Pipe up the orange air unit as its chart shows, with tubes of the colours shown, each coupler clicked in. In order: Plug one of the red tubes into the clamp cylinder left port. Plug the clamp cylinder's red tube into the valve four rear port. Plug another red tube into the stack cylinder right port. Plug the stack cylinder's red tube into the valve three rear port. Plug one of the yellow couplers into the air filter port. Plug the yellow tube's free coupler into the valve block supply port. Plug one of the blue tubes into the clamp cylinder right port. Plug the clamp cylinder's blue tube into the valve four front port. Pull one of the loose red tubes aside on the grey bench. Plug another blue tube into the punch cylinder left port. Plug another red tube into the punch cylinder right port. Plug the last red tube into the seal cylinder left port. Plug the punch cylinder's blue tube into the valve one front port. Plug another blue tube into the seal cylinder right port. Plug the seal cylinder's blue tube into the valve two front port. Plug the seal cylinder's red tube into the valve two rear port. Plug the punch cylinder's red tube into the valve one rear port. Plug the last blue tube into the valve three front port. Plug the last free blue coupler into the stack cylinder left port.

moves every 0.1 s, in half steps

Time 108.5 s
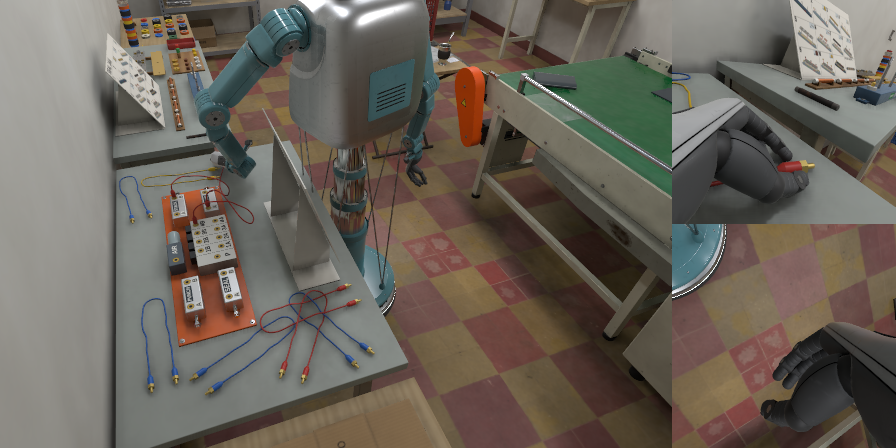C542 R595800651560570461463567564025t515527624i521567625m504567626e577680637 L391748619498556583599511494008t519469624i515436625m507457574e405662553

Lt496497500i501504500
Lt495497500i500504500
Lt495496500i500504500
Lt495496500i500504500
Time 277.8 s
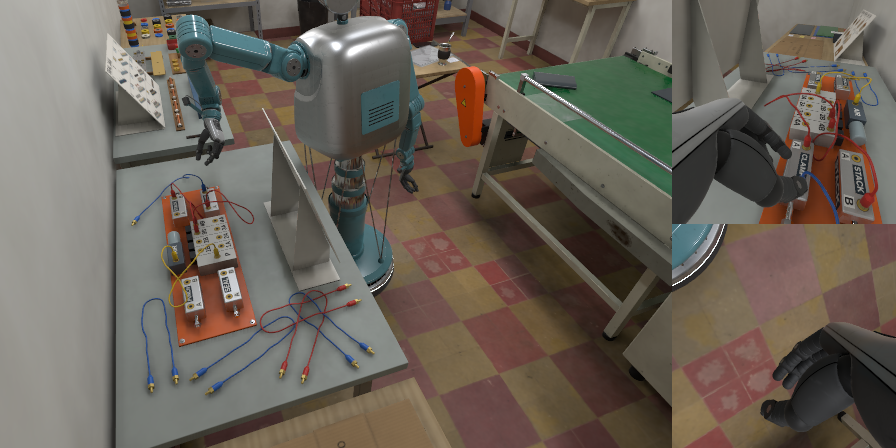C542 R597840691560570461463567564025t515527624i521567625m504567626e575720678 L387711563458575449419494558014t515474624i515433625m506457574e396617570

L468470522513462491500
L468472523513464493500
L468472523513464493500
L466472523513464493500
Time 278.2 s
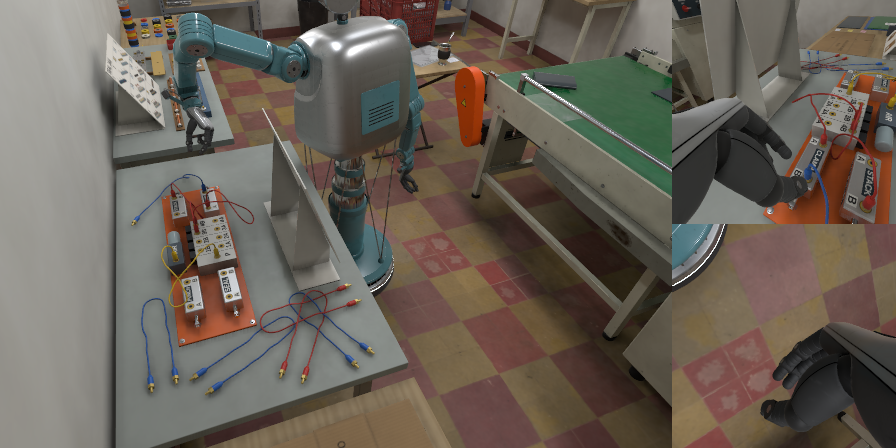C542 R597840691560570461463567564025t515527624i521567625m504567626e575720678 L381705568476581447406494533014t515474624i515433625m506457574e399615568

L464472522513464493500
L463474524514464496500
L463474524513464498500
L464476522513464498500
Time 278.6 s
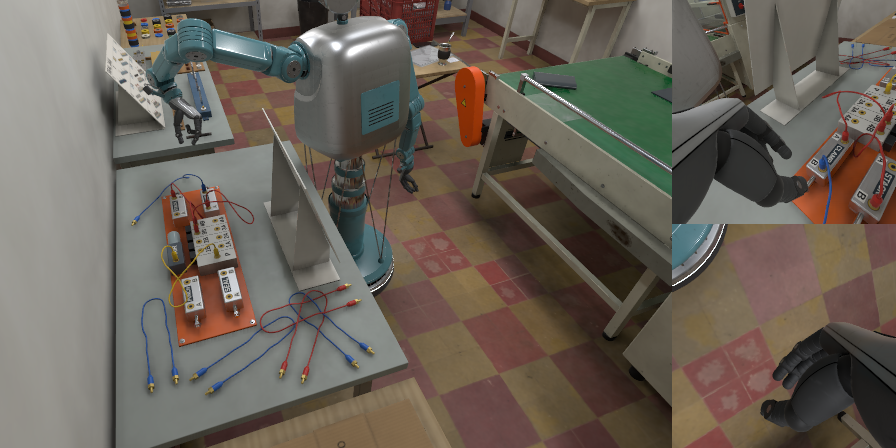C542 R597840691560570461463567564025t515527624i521567625m504567626e575720678 L374700573492587451400495507014t515474624i515433625m506457574e398618567

L462476522515464498500
L460478521515464500500
L460478521515464500500
L462480520515464500500
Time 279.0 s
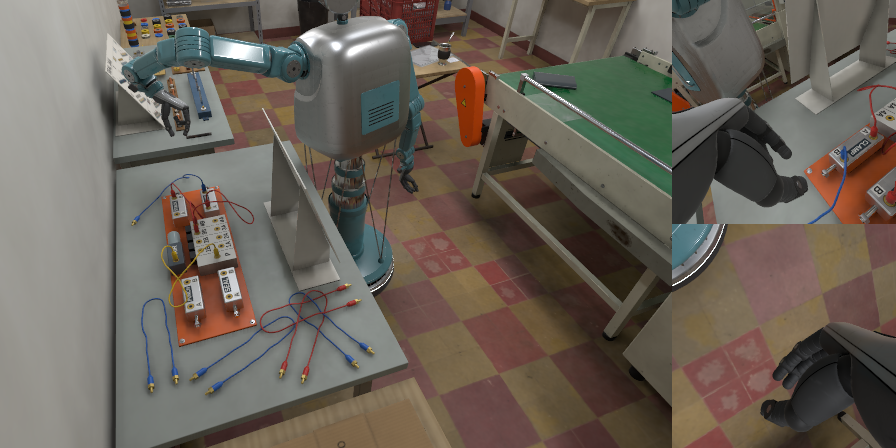C542 R597840691560570461463567564025t515527624i521567625m504567626e575720678 L366695578505592461402497480014t515474624i515433625m506457574e396623567

L463480518514464502500e487508515
L461482517513464504500e488502519
L461482517513464506500
L462484515513464506500
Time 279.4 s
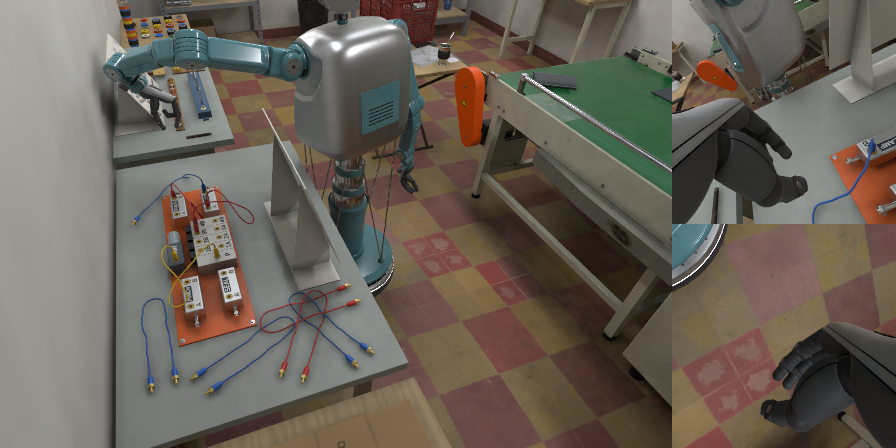C542 R597840691560570461463567564025t515527624i521567625m504567626e575720678 L358691582511596473411497454014t515474624i515433625m506457574e393625570

L463486512513464506500
L464488510513464506500
L464490508512464508500
L467492506512464510500
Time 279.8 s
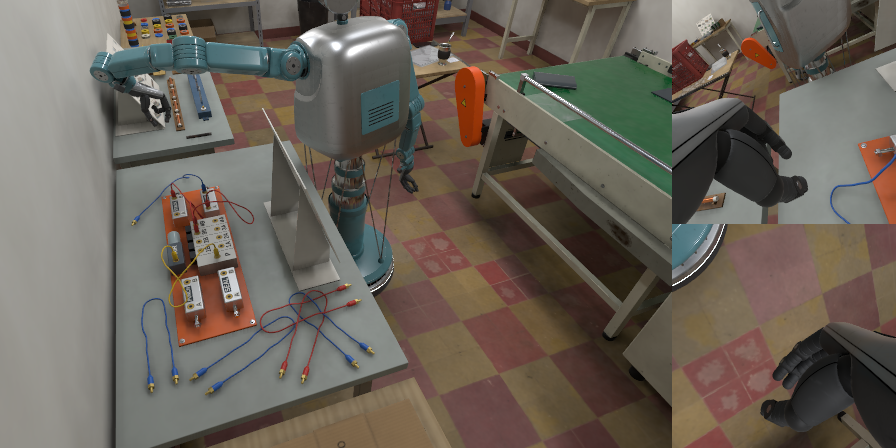C542 R597840691560570461463567564025t515527624i521567625m504567626e575720678 L351689584512598485426499432014t515474624i515433625m506457574e392629570

L467494504512464510500
L468496501512464510500
L469498499511464512500
L471498497509464513500
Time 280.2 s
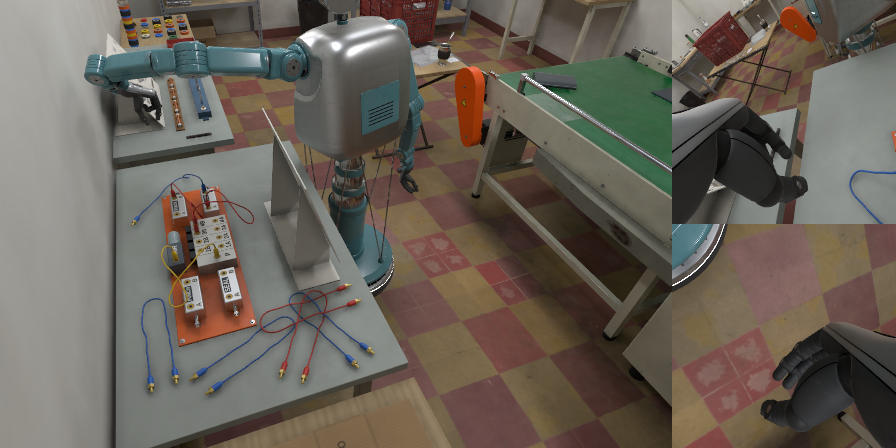C542 R597840691560570461463567564025t515527624i521567625m504567626e575720678 L344688585507600495447500415014t515474624i515433625m506457574e392631567

L475500494507464513500
L473504492507464513500
L474506490507462513500
L476506488506462514500
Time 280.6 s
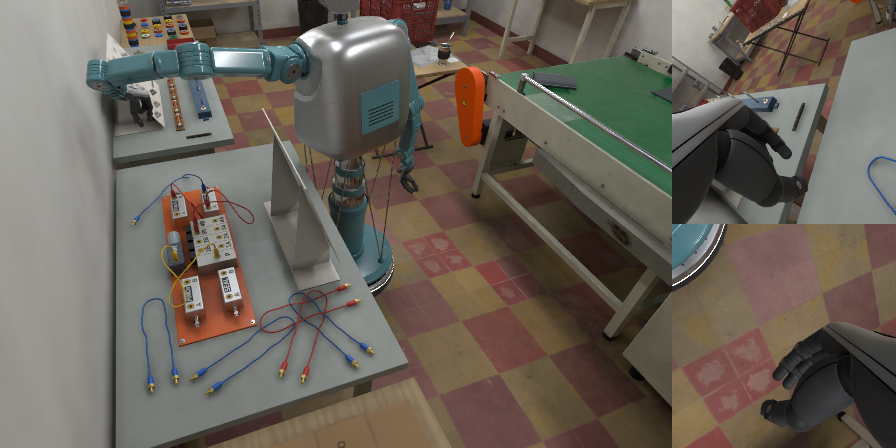C542 R597840691560570461463567564025t515527624i521567625m504567626e575720678 L338689584499600501471501404014t515474624i515433625m506457574e396630562

L479508485506464514500
L481510481506464514500
L481512480503464516500
L484514478502464515500
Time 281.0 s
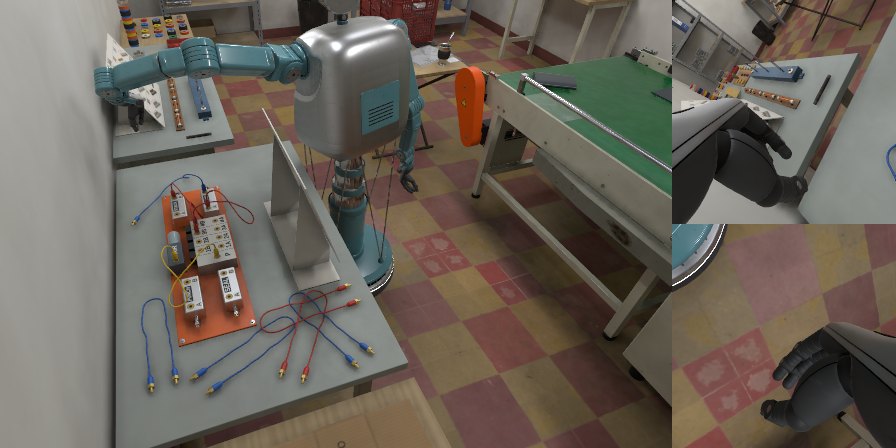C542 R597840691560570461463567564025t515527624i521567625m504567626e575720678 L334691580488599502497502400014t515474624i515433625m506457574e402626557

L486516477502464515500
L487518475500464515500
L487520473500464515500
L488520471497464516500
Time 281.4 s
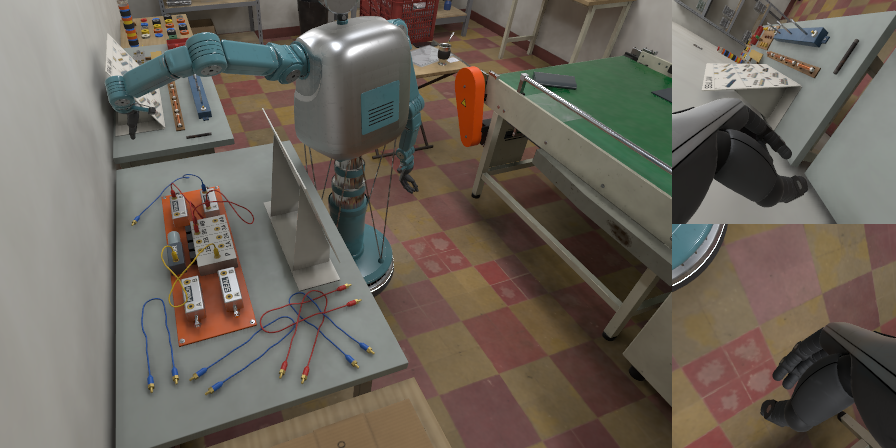C542 R597840691560570461463567564025t515527624i521567625m504567626e575720678 L331695574477597498523503403014t515474624i515433625m506457574e408622553

L489522469497464516500
L491524468497464516500
L494526467496464513500
L494528467494464513500
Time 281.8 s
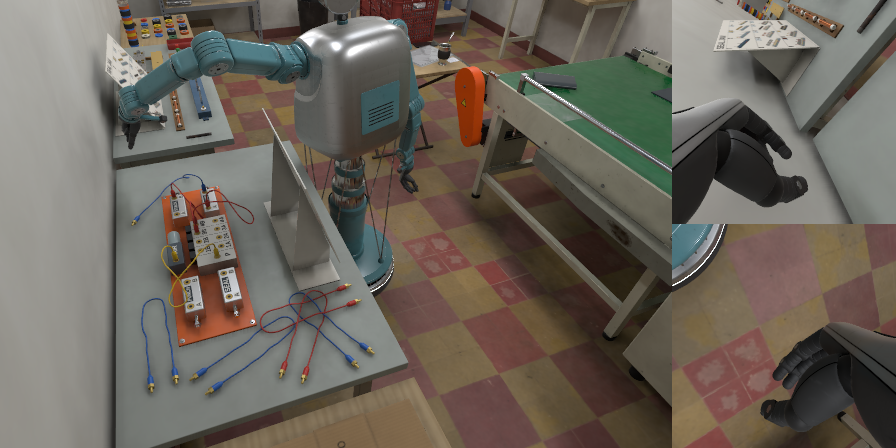C542 R597840691560570461463567564025t515527624i521567625m504567626e575720678 L328700567469594488548504412014t515474624i515433625m506457574e413620550

L494528467493464515500
L496530465491464514500
L499530464492462512500
L499532464490462512500
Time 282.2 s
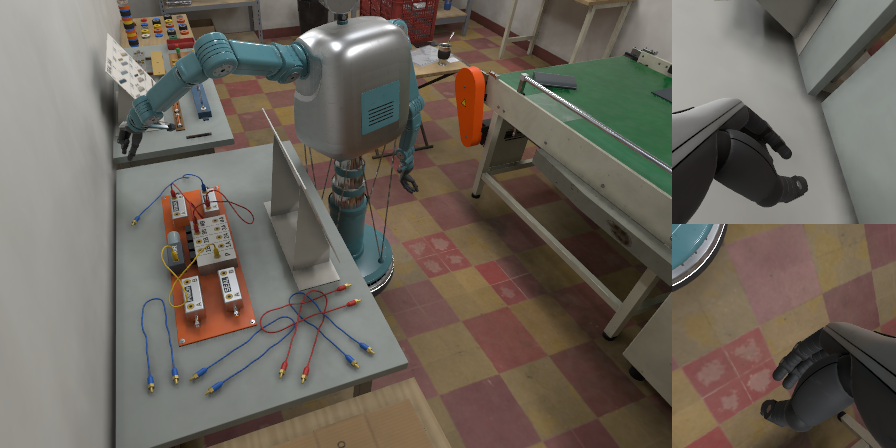C542 R597840691560570461463567564025t515527624i521567625m504567626e575720678 L327707559466590474569505428014t515474624i515433625m506457574e416620548

L498532466490464512500
L498534466488464511500
L501536465489464509500
L501536465489464509500
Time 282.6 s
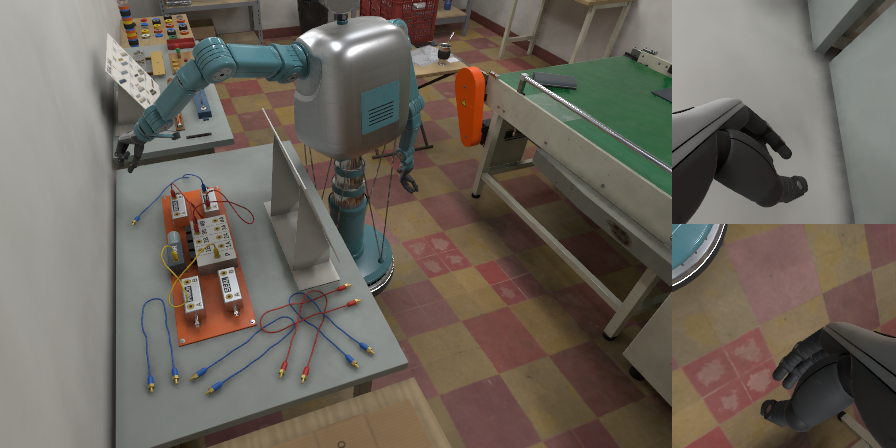C542 R597840691560570461463567564025t515527624i521567625m504567626e575720678 L327714551468585458585506448014t515474624i515433625m506457574e414623547

L502536465487464509500e473516513
L502536465487464509500
L504544461487466507500
R500500500 L506554454488468505500
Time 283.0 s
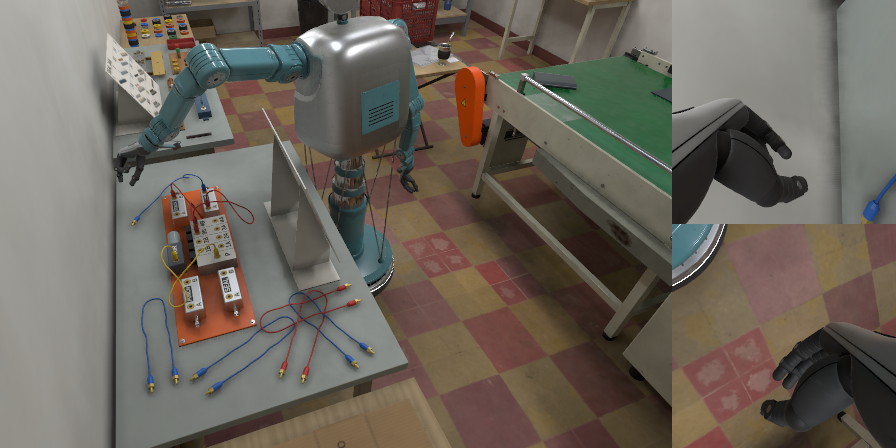C542 R597840691560570461463567564025t515527624i521567625m504567626e575720678 L328722543476580444595507470014t515474624i515433625m506457574e409628549

L514568442489476503500
L521576439493484502500
L521566452496490501500
L516546469497494501500
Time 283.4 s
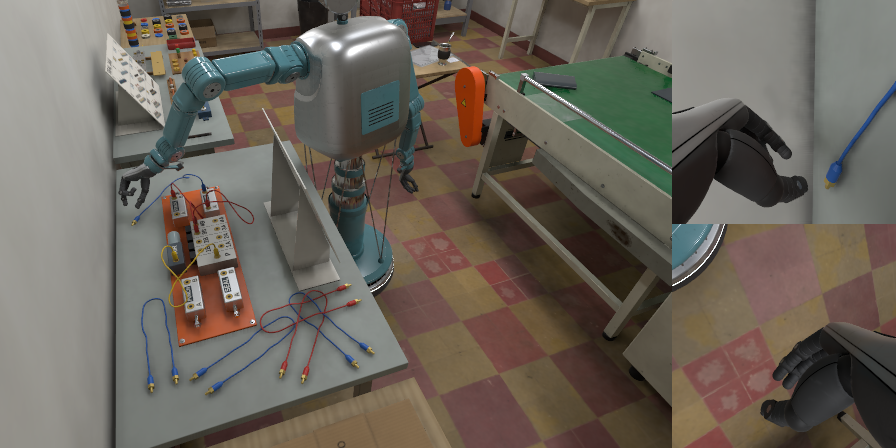C542 R597840691560570461463567564025t515527624i521567625m504567626e575720678 L332736531482577438598507481014t515474624i515433625m506457574e404638551

L509524484
hold
hold
hold
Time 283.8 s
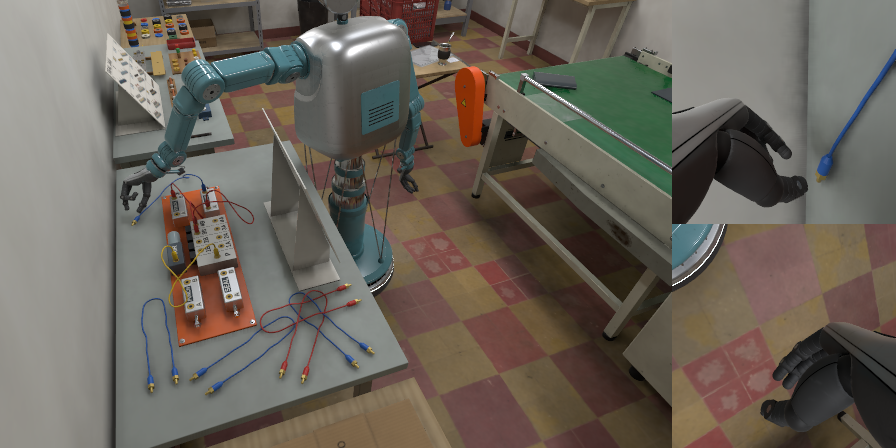C542 R597840691560570461463567564025t515527624i521567625m504567626e575720678 L333738530482576438598508481014t515474624i515433625m506457574e403640551

L501516498500498500500
L499530496
L497538495500498500500
L498534493
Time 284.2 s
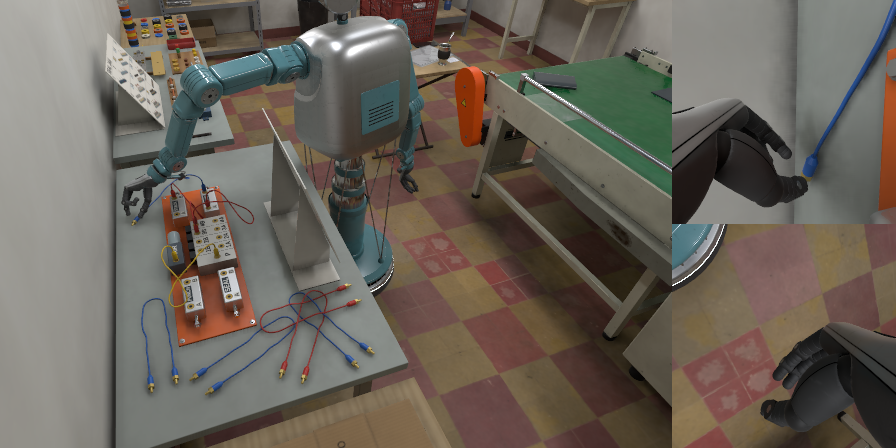C542 R597840691560570461463567564025t515527624i521567625m504567626e575720678 L333744529483576438598508483014t515474624i515433625m506457574e401644553

L500526494
L499518497t500497500i500502500
L500514500t500495500i500504500
L500512500t500495500i500504500
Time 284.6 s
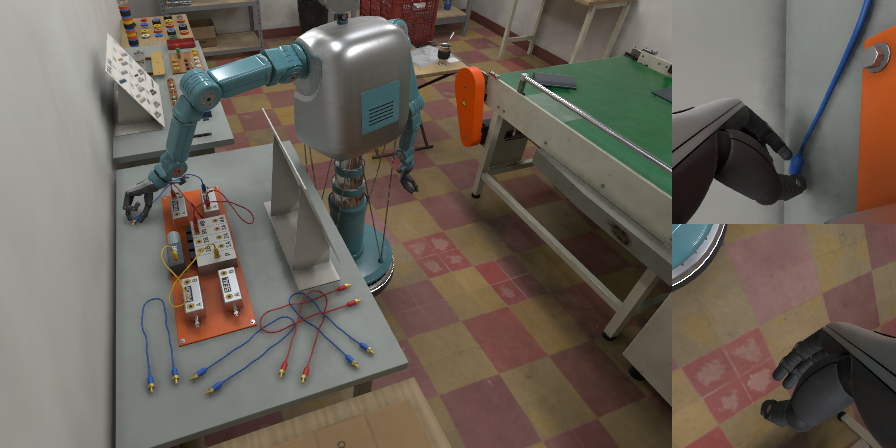C542 R597840691560570461463567564025t515527624i521567625m504567626e575720678 L333748528483576438598508483009t514470624i516435625m506457574e399648555

Lt500495500i500504500
Lt501495500i500505500
Lt502495500i500505500
Lt502495500i500505500
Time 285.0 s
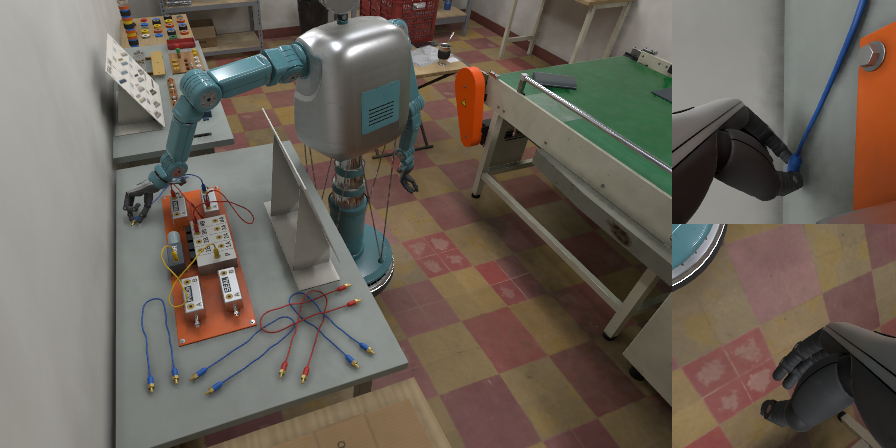C542 R597840691560570461463567564025t515527624i521567625m504567626e575720678 L333748528483576437598508483003t513467625i516440626m506457574e399648555

hold
Lt503493498i501505498
L500498500t503488496i502511496m500500497
L499490502t504483494i503515494
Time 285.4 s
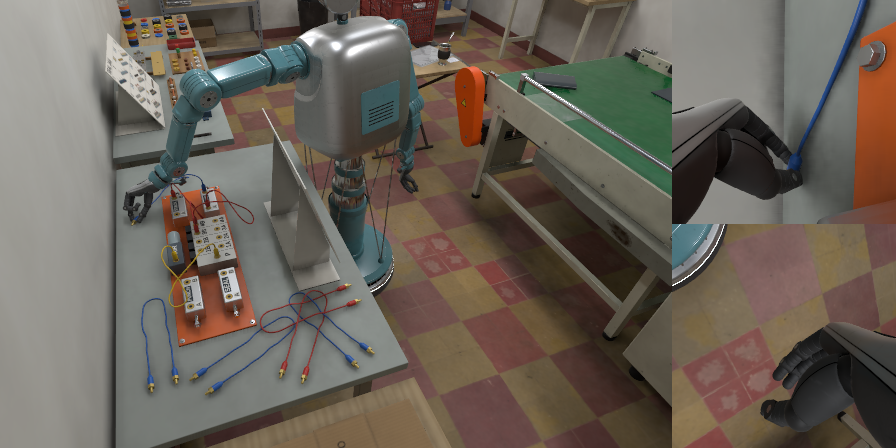C542 R597840691560570461463567564025t515527624i521567625m504567626e575720678 L333748528483576438598508483001t514465624i516442625m506457572e399648555

L499472502t503487495i502512495m500500497
L500456500t502492497i501508497m500500497
L501446498t501494498i500506498m500500497
L500444500m500500497
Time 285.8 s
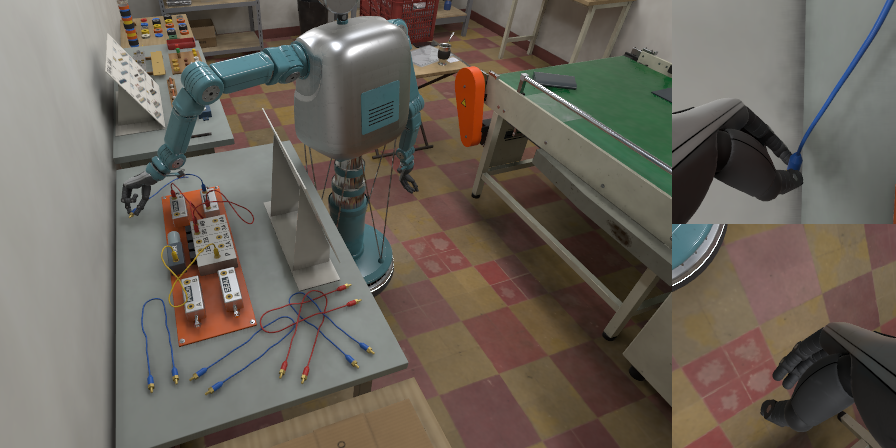C542 R597840691560570461463567564025t515527624i521567625m504567626e575720678 L333738529483576438598508483001t514466624i516442625m507457568e402642552

L500454500m500500497
L500466500m500500497
L500482500
Lm500499498
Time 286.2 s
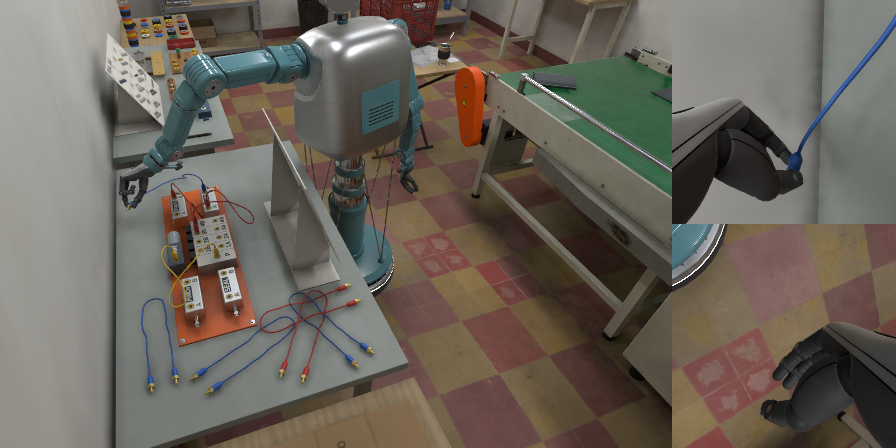C542 R597840691560570461463567564025t515527624i521567625m504567626e575720678 L333732529483576438598508483001t514466624i516442625m507456565e405636550

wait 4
L501502498
hold
hold
hold
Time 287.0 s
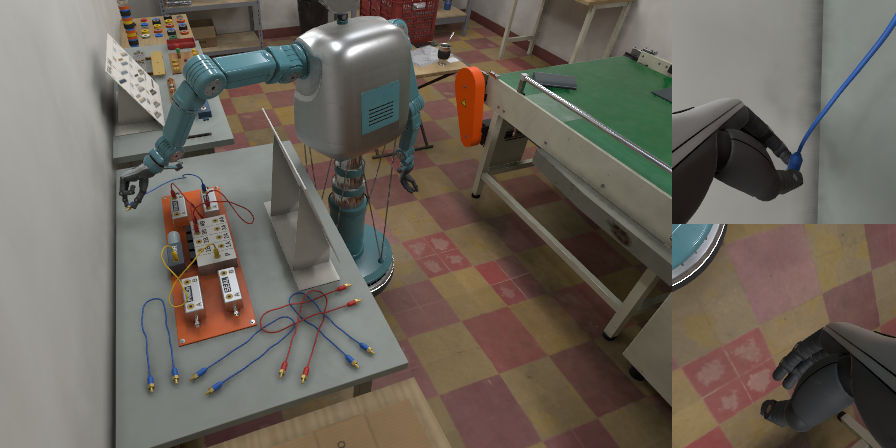C542 R597840691560570461463567564025t515527624i521567625m504567626e575720678 L333733528483576438598508483002t514466624i516442625m507455564e405636550

L501486503507502498500
L504472508516508495500
L508464515525514493500
L512466523530516492500
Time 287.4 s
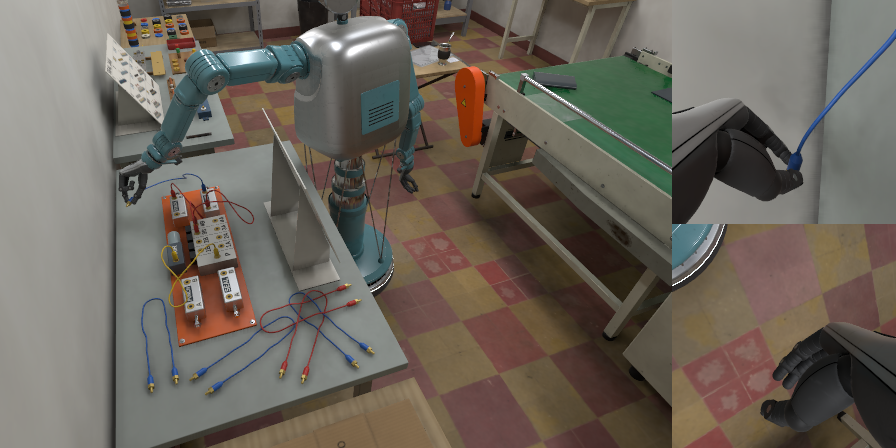C542 R597840691560570461463567564025t515527624i521567625m504567626e575720678 L334728530482583447597507478002t514466624i516442625m507455564e409631548

L514470529532518491500t500492498i501508498m500500499
L517474534533520489500t500493498i501506498
L519478541531522489500t500492498i501508498
L520480544529522486500t501490497i502509497
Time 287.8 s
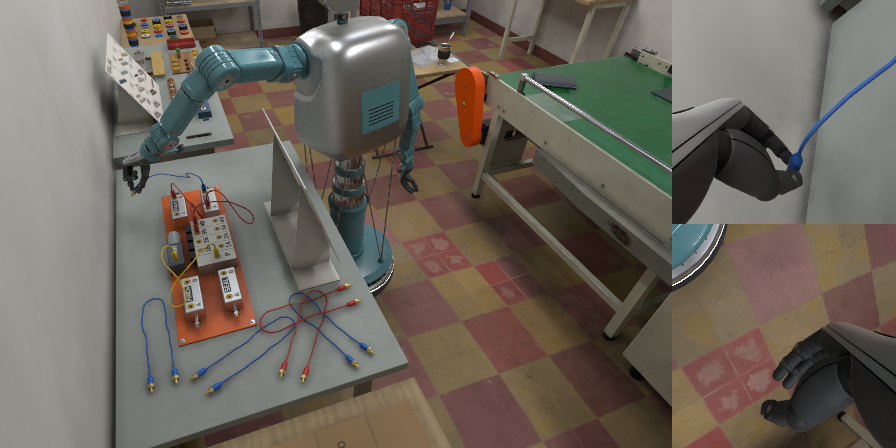C542 R597840691560570461463567564025t515527624i521567625m504567626e575720678 L337723539483594469594506466002t513466624i516442625m507455564e417627543

L521482548529522486500t501488496i502511496m500500499
L521482553529520486500t501487496i502512496
L524486558528522484500t502485495i502513495
L523486560526522483500i502514495
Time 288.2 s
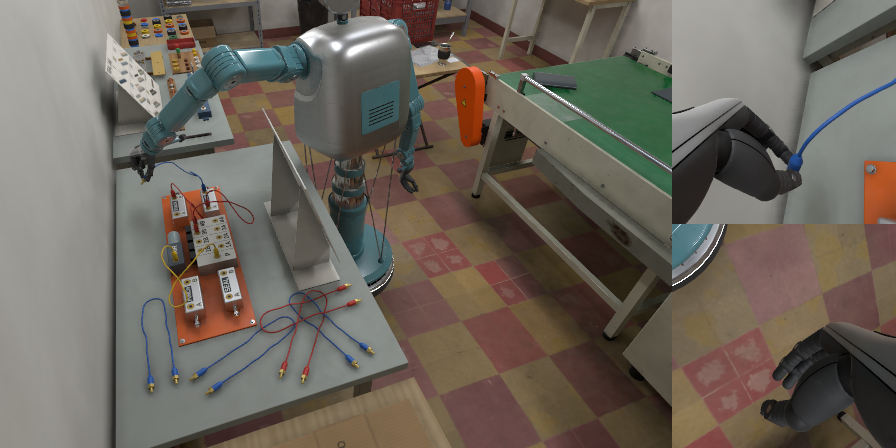C542 R597840691560570461463567564025t515527624i521567625m504567626e575720678 L342720550490599491588505453001t512465624i516442625m507455563e421626542

L524488564526522483500t503487496i502512496
L525490567527522481500t503486496i502513495
L526492571525522480500t503485495i502514494
L526492571523522480500t502487496i501512495
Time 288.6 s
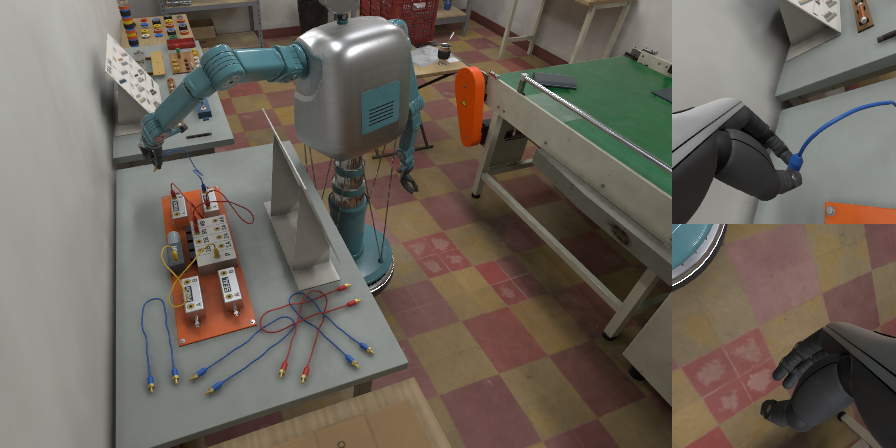C542 R597840691560570461463567564025t515527624i521567625m504567626e575720678 L348717565503599510580503440001t513465624i516442625m507455563e420626542

L527492575524524478500t502492498i501507498
L528494578524524478500t502494498i501505498
L530496580522522477500
L531496583520522477500i501506498m500500501e473520513
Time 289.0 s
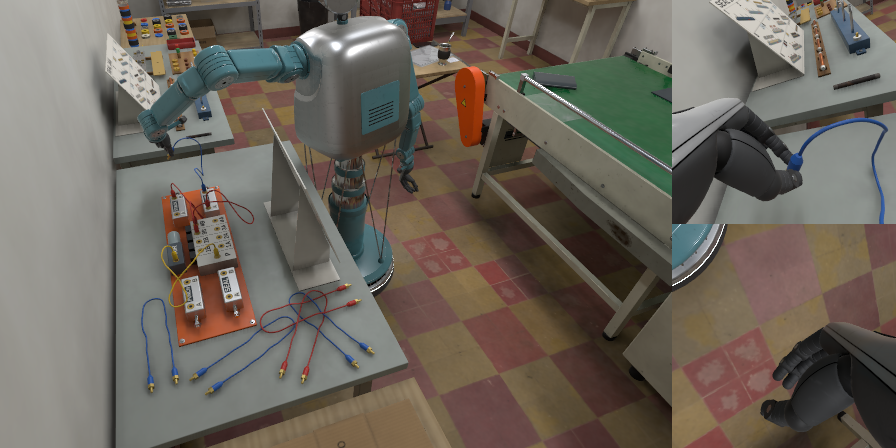C542 R597840691560570461463567564025t515527624i521567625m504567626e575720678 L355716582521595524569502428002t513466624i516442625m507455563e415628545

L530498585518524476500t501493498e471524514
L532498587518524474500
L532498592517524474500
L532500594517524474500
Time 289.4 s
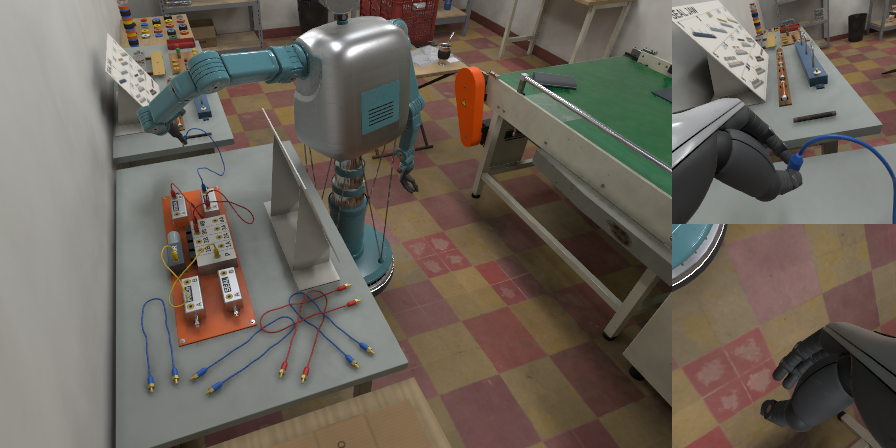C542 R597840691560570461463567564025t515527624i521567625m504567626e575720678 L362715600542586529556501417002t513465624i516441625m507455564e408633549

L534500594515522473500
L535502597515522473500
L536502601513524473500
L534502599510524474500
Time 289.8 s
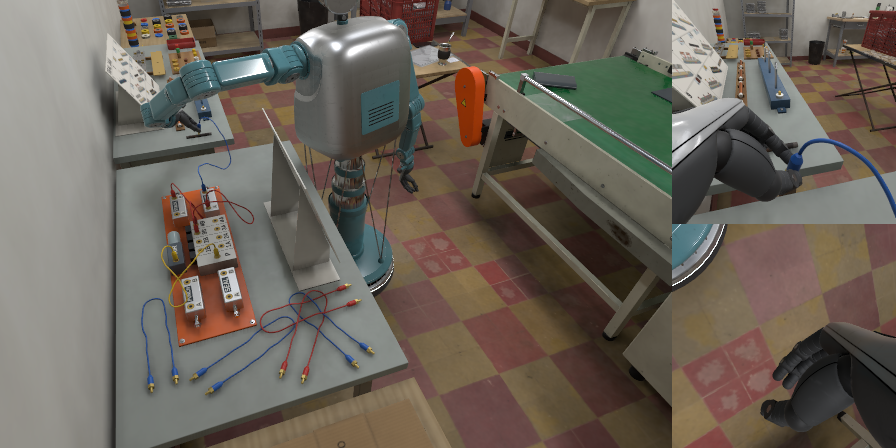C542 R597840691560570461463567564025t515527624i521567625m504567626e575720678 L371715621563572529541500409002t513465624i516441625m507455564e399642555

L528502578508518480500
L521502555507512485500
L510500528
hold
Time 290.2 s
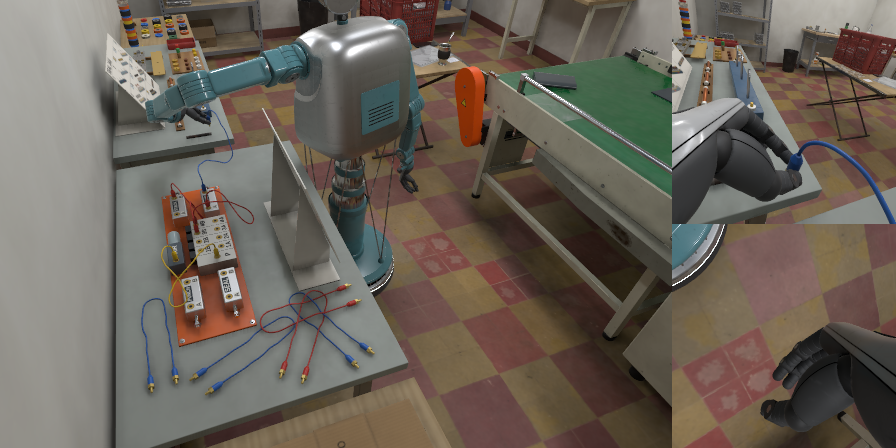C542 R597840691560570461463567564025t515527624i521567625m504567626e575720678 L375715633573563525532500405002t513465624i516441625m507455564e394650561

hold
hold
hold
hold
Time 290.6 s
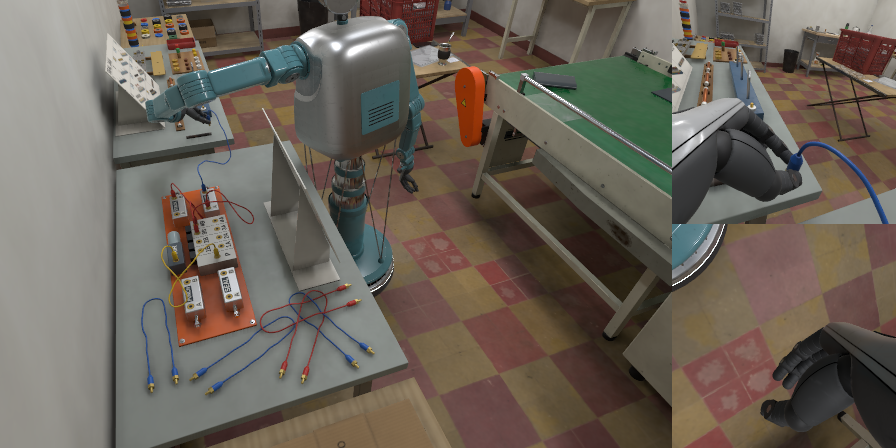C542 R597840691560570461463567564025t515527624i521567625m504567626e575720678 L375715633573564525532500405002t513465624i516441625m507455564e394650560

R500498500 L500496500
R499488502e501488498 L500488500e500490500
R499476502e500476500 L500474500e501478498
R497464501e503464497 L501462498e503468499
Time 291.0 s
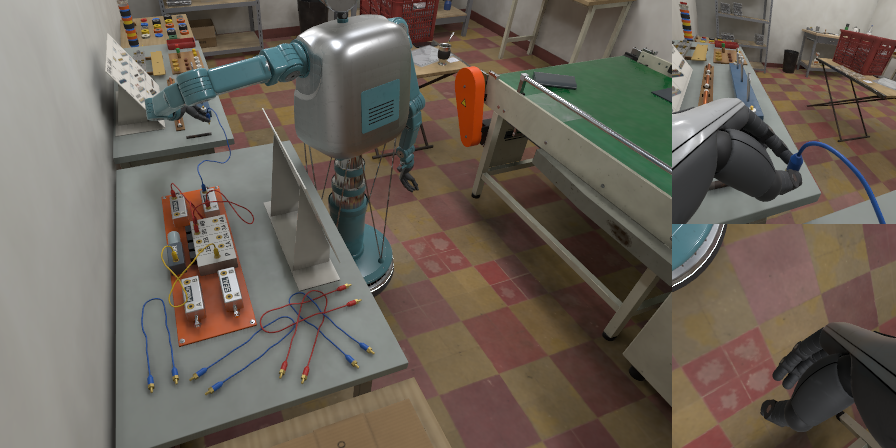C542 R597838691560570461463567564025t515527624i521567625m504567626e576718677 L375712633573564525532500405002t513465624i516441625m507455564e394648560

R499452502e515456486 L502452501e504462495
R500448500e518452483 L502448501e504460495
R501450498e515454486 L500450500e503462497
R500456500e509458492 L500456500e503464499
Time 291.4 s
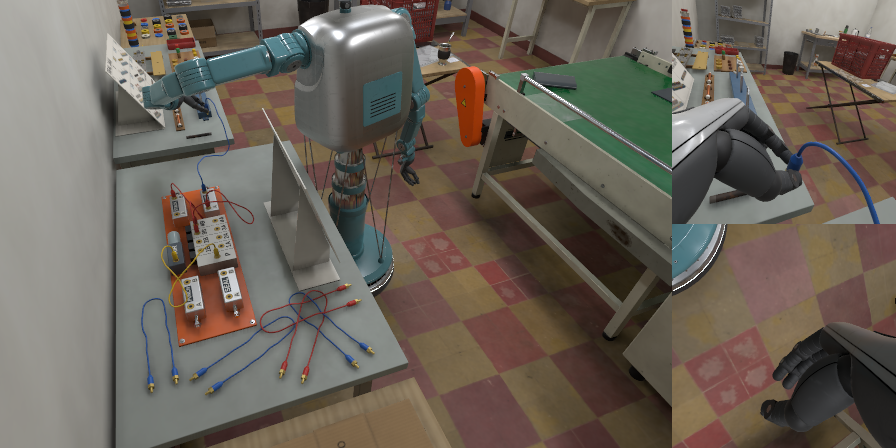C542 R597828691560570461463567564025t515527624i521567625m504567626e579709674 L376701633573564525532500405002t513465624i516441625m507455564e395639559

R500460500e503460497 L500462500e503468499
R500460500e501460498 L500462500e503468499
R500462500e497460501 L500460500e503468499
R500460500e500460500 L500460500e503466499
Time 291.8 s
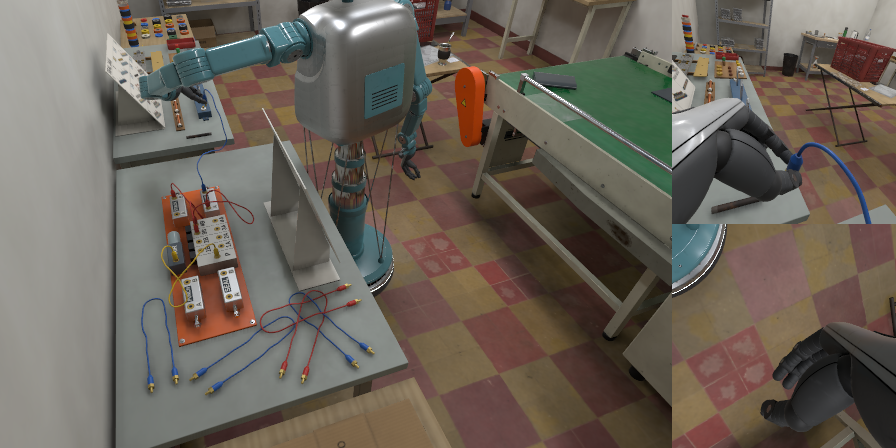C542 R597819691560570461463567564025t515527624i521567625m504567626e579700674 L375693633573564525532500405002t513465624i516441625m507455564e396632559

R500458500e503458499 L500460500e503466499
R502458501e501458498 L500460500e503466499
R502458501e501458496 L500458500e503466499
R500458500e503458497 L500458500e503466499
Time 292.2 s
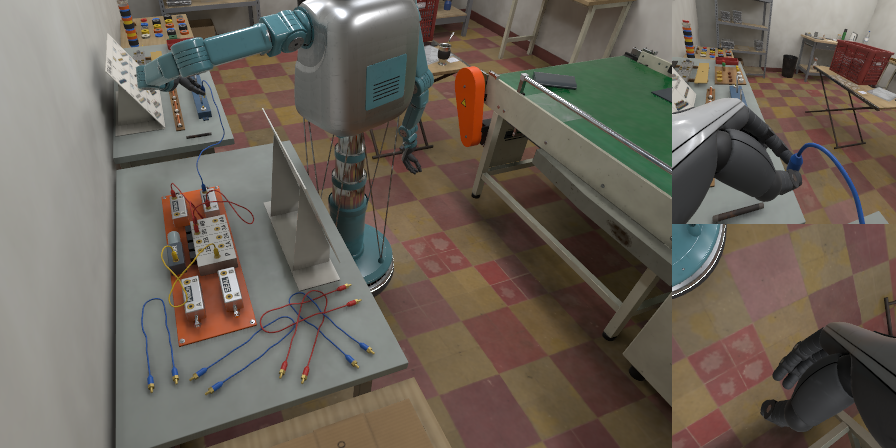C542 R597810691560570461463567564025t515527624i521567625m504567626e580692673 L376684633573564525532500405002t513465624i516441625m507455564e396625558

R501458498e503458499 L500460500e503466499
R501460498e500458500 L500460500e502466501
R500464500e492462506 L500464500e501468503
R500474500e480468519 L499474502e499474504
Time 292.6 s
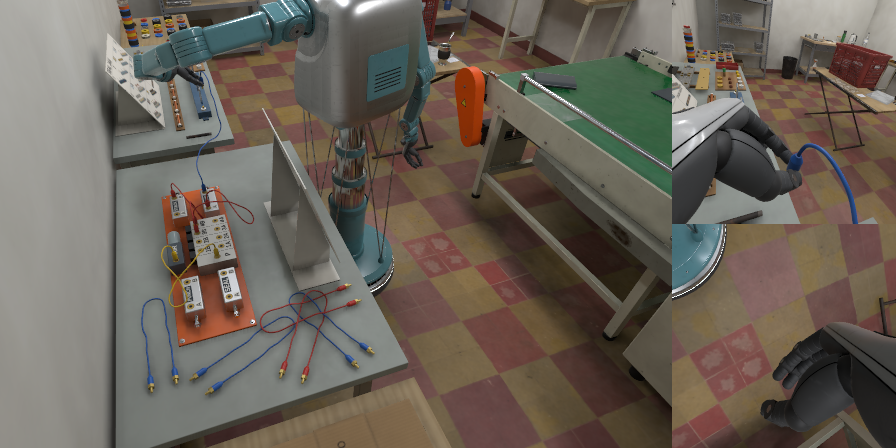C542 R597802691560570461463567564025t515527624i521567625m504567626e579683673 L375676633573563525532500405002t513465624i516441625m507455564e397618558

R500486500e483482516
R501496498e494494505
hold
hold
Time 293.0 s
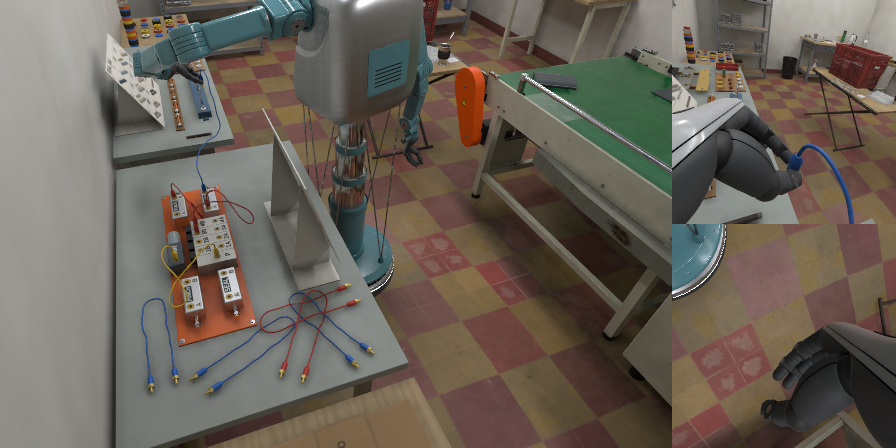C542 R597800691560570461463567564025t515527624i521567625m504567626e577681675 L375675633573564525532500405002t513465624i516441625m507455564e397616558

hold
L500498500
hold
B498501501
B493505503
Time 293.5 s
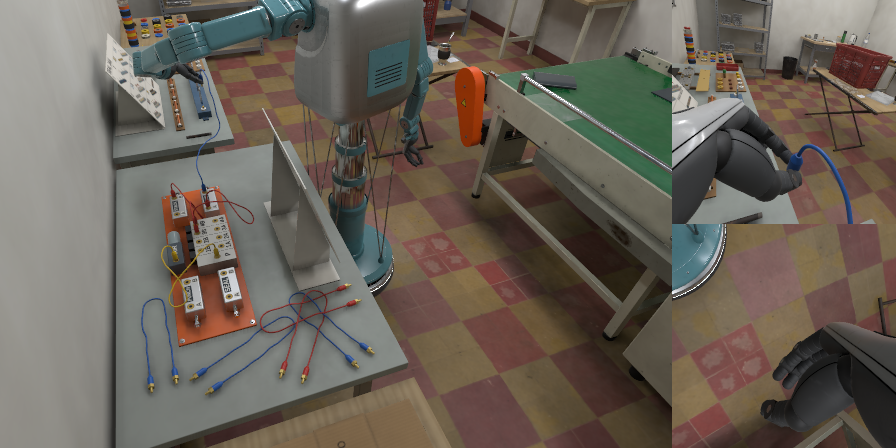C542 R597800690560570461463567564025t515527624i521567625m504567626e577681675 L375675633573564525532500405002t513465624i516441625m507455564e397616558

B486510507
B477516511
B468522515
B461527518
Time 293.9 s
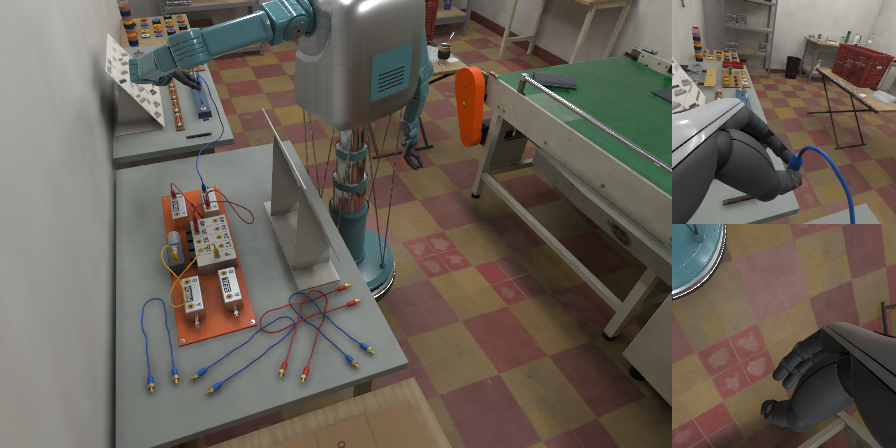C542 R596800682561570463461568563025t515527624i521567625m504567626e577681666 L376675618572564527535500406002t513465624i516441625m507455564e400616543

B456531521
B451533524
B448535526
B446537526
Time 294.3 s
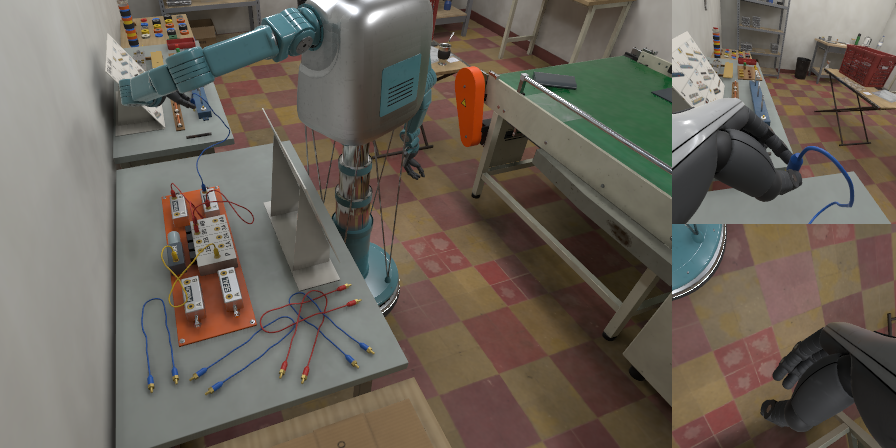C542 R594800662564570467457567560025t515527624i521567625m504567626e576681645 L380675582570564532542500409002t513465624i516441625m507455564e409616510

B445538526
B446537526
B449535525
B453532523
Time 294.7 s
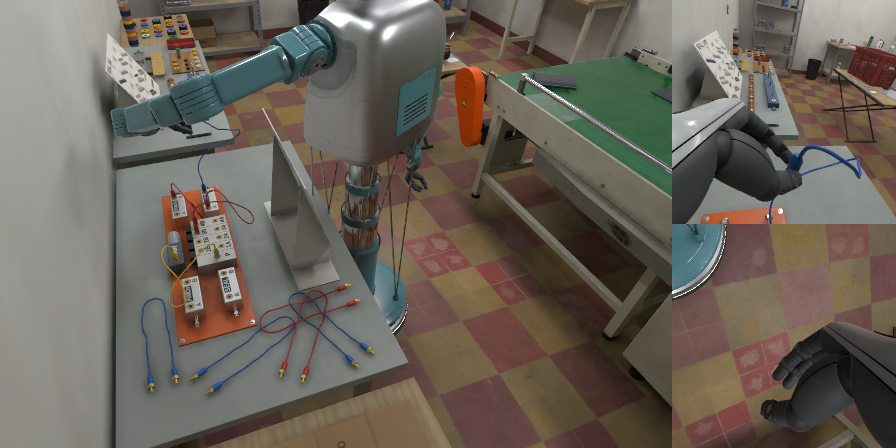C542 R594800639566570472452567556025t515527624i521567625m504567626e577681621 L387675543567563538549500413002t513465624i516441625m507455564e421616473

B457529520
B463525518
B471520514
B479514510
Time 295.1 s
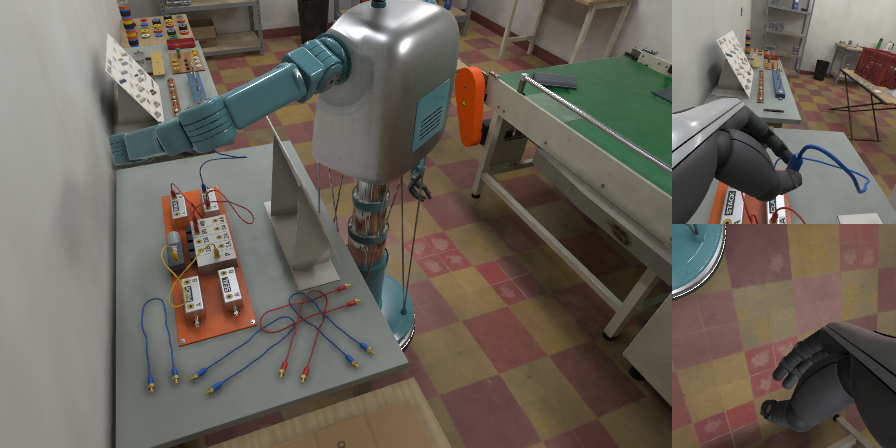C542 R595800624567570476449567554025t515527624i521567625m504567626e580681605 L394675515565563542554500416002t513465624i516441625m507455564e432616448

B487509506
Lt503494498
hold
hold
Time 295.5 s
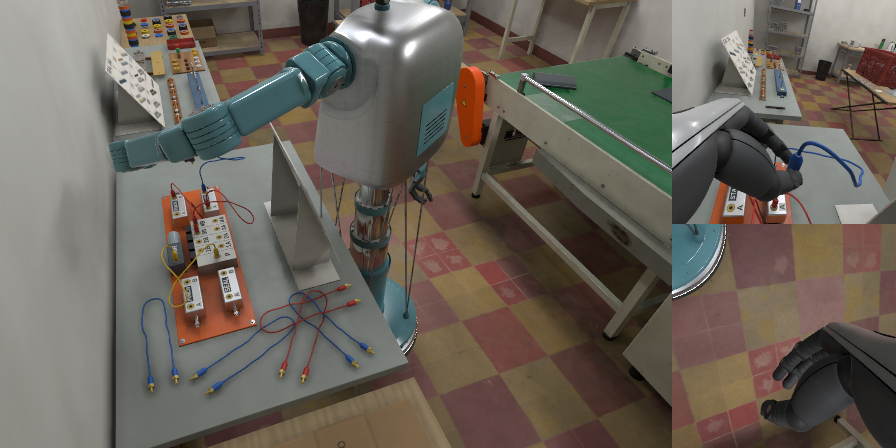C542 R596800621567570477448567553025t515527624i521567625m504567626e580681601 L395675511565564542555500416002t514465624i516441625m507455564e434616444

hold
Lt501494499
hold
hold
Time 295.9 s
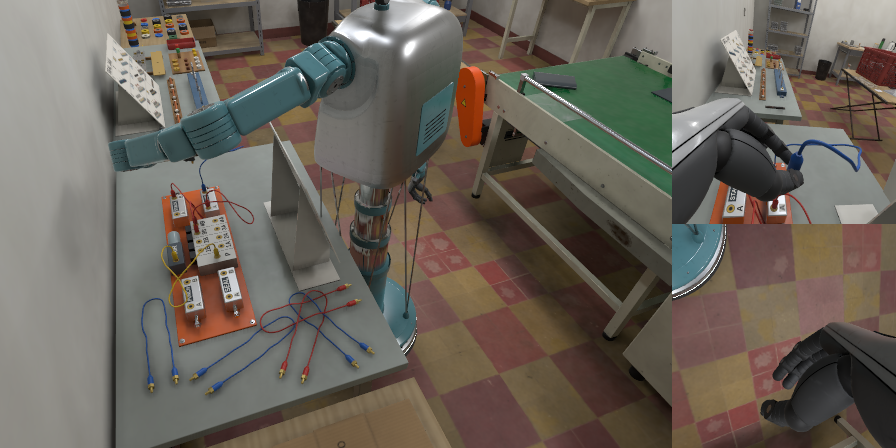C542 R596800621567570477448567553025t515527624i521567625m504567626e580681601 L395675511565564542555500416002t514466624i516442625m507455564e434616444

hold
hold
Lt500493498
hold
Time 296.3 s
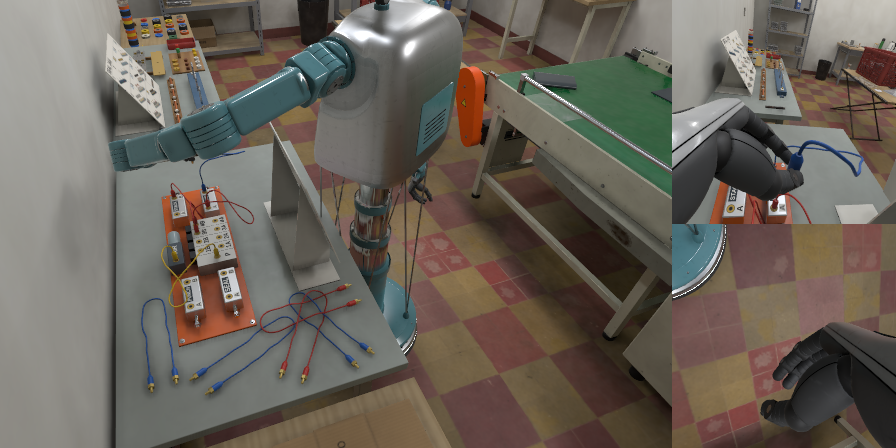C542 R596800621567570477448567553025t515527624i521567625m504567626e580681601 L395675511565564542555500416002t514466624i516442625m507455564e434616444

hold
L500508500500492500500
L502518501500482500500
L503528499500472500500
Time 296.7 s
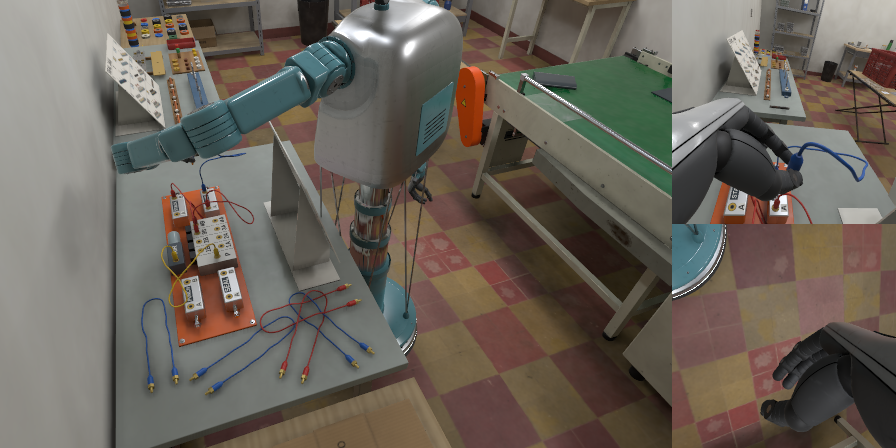C542 R596800621568570477448567553025t515527624i521567625m504567626e580681601 L395676511562563546560500420002t514466624i516442625m507455564e435615443

L502534501500466500500
L503542502500464500500
L504548500500462500500
L506552499500462500500
